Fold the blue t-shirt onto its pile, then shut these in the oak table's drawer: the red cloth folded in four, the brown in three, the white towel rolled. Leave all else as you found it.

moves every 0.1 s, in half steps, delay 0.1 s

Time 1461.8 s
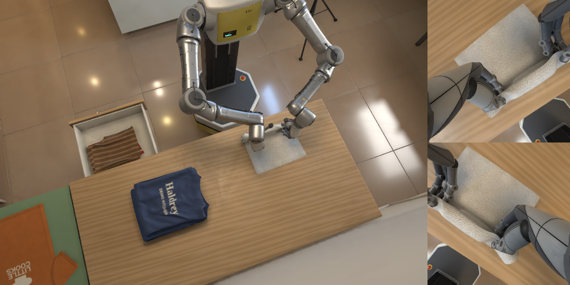C570 R558901399486574566532566433006t516536635i525558635m507559635r489556632e478810409 L598901413470573561484433573005t517461634i524440635m506439634r488443631e648837482

R504502484513500506500t503526491i498488496m499494498 L506502485513500506500t502479492
R506502483515500506500t503526491 L506502483513500506500t502479492
R506502483513500506500t503526490 L506502485514500504500t502479492
R504500484513498506500t503527490m500493498r500497500e551514512 L504500486514500504500t502479492
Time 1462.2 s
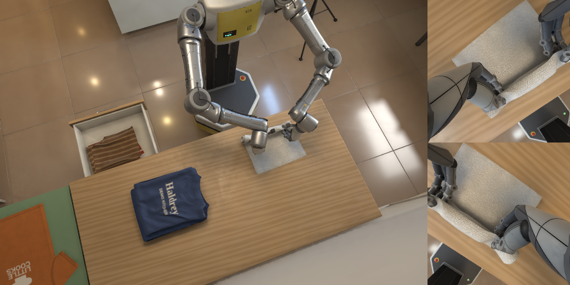C570 R559902396484567573530574439006t516536635i525558635m506559635r489556632e484813410 L599902410467567567487427566005t517461634i524440635m506439634r488443631e644836477

R504502486512498503500t503528490i497488495e551516512 L504502486512500503500t502479492
R503506488508500503500t503528490 L504504486508500503500t502479492
R503508490506500503500t503528490r500497499 L503508488506500501500t502479492
R503508488506500503500t503528490m500494497 L503508490506500501500t502479492
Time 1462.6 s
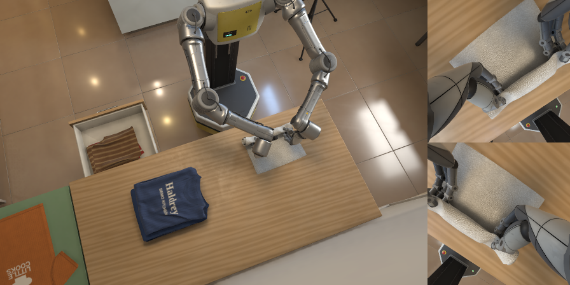C570 R560903392482559578528580446006t516535636i524557635m506558635r489555632e493816412 L600902407465559573489420560005t517461634i524440635m506439634r488443631e637835471

R503508488504500502500t503529490 L503508490506500501500t502479492
R503506490504500502500t503529490 L503508490504500500500t502479492
R501506492504500500500t503529489 L503506492504500500500t502479492
R500506496t504529489 L501504494t502479492
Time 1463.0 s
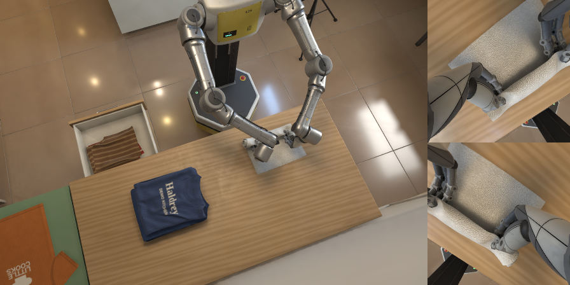C570 R562905389481556581527582450006t516535636i524557635m507558635r489554632e501820414 L601905404464555575490418556005t517461634i524440635m506439634r488443631e631834467

R500504498t504529489 L500504496t502479492
R500502498t504529489 L500504498t502479492
R498502500496500500500t503526491i499489496m500495498r500499499 L502502498494500499500t502481493i499509497m500504499
R498498502488500497500t502516495i500497498m500500499r500505500 L500498500488502497500t501490497i500503499m501500500r500496500
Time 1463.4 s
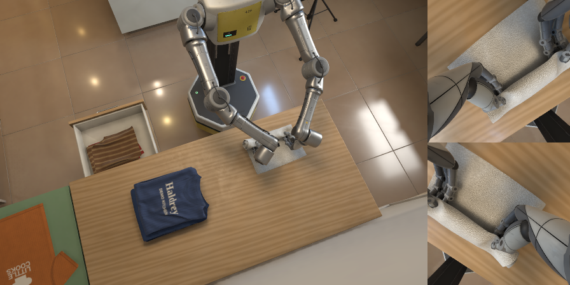C570 R562906387481555581527583451006t516535636i524557635m507558635r489554632e505822417 L602906402464554576490417555005t517461634i524440635m506439634r488443631e627834464

R498494502483500494500t501504498i500506500m500506500r500510499 L500496502485500494500t500500499i500496500m500496500r500492500
R498494502483500494500t500500499i500508500m500508500r500508499 L498494502483500494500t499504500i500494500m500495500r501491500
R498494502483500494500t500499499i500507500m500507500r500509499 L500494504481500494500i500495500m500495500
R500494502483500494500t500499499i500505500r500505500e471480490 L500496504483500494500t499504501i500496501m500496501
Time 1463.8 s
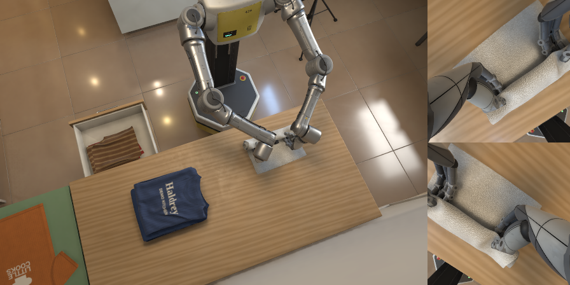C570 R562907387483564575529576442011t516536635i525564636m507563635r489562631e497819413 L602906401467564570487424564010t516463634i525436635m506436635r488436631e633835469

R500496502481500492500t500499499i500502500m499503500 L500496502481498494500t499505500i500497500m500494501r500497500
R498496502477500491500t499496499i500503500m499506500r500504500 L498496502477498493500t499505500i500496500m500493501r500495500
R498494504473502491500t499496500r500504500 L500496502473500493500t500503500m500496500e533504528
R498494504473502489500i500502500m500503500 L500496504473500491500
